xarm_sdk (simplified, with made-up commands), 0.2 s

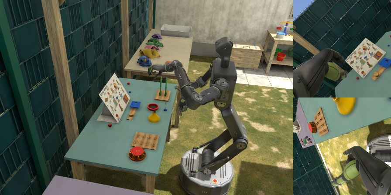R 277 97 147, -41 91 1, 44 21 -87, 71, tips 15 -12 123, 15 104 124, 6 44 74, -10 40 66, -21 39 59. L 536 211 477, 46 -6 -88, -84 29 -46, 27, tips 15 -26 124, 24 -68 126, 6 -68 125, -9 -40 66, -21 -39 60. Base. Camera 229 1827 1282, 18 -84 -52, -97 -22 2
right.set_servo_cartesian([276.7, 97.1, 146.7, -89.2, -29.1, 23.9])
right.set_gripper_position(626)
right.move_thumb(15.4, -11.9, 123.1)
right.move_index(15.0, 103.8, 124.3)
right.move_middle(6.2, 43.8, 74.3)
right.move_ring(-9.8, 39.9, 65.8)
right.move_little(-21.2, 38.7, 59.2)
left.set_servo_cartesian([535.6, 211.2, 476.7, -152.5, 4.7, -106.7])
left.set_gripper_position(237)
left.move_thumb(14.8, -25.9, 124.4)
left.move_index(23.6, -67.6, 125.9)
left.move_middle(6.2, -67.8, 125.3)
left.move_ring(-9.5, -40.2, 66.0)
left.move_little(-21.1, -39.1, 59.8)
base.move(0.0, 0.0, 0.0)

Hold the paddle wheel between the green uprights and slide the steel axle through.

right.set_servo_cartesian([307.5, 69.0, 106.3, -123.2, -36.1, 53.9])
right.set_gripper_position(624)
right.move_thumb(15.6, -11.3, 123.6)
right.move_index(14.9, 105.8, 124.2)
right.move_middle(6.2, 43.9, 74.4)
right.move_ring(-9.8, 39.9, 65.9)
right.move_little(-20.8, 38.8, 58.7)
left.set_servo_cartesian([535.4, 211.0, 476.3, -152.5, 4.8, -106.7])
left.set_gripper_position(240)
left.move_thumb(14.8, -25.7, 124.7)
left.move_index(23.7, -67.6, 125.8)
left.move_middle(6.2, -67.9, 125.4)
left.move_ring(-9.5, -40.2, 66.1)
left.move_little(-21.0, -39.1, 59.8)
base.move(0.1, 0.0, 0.0)
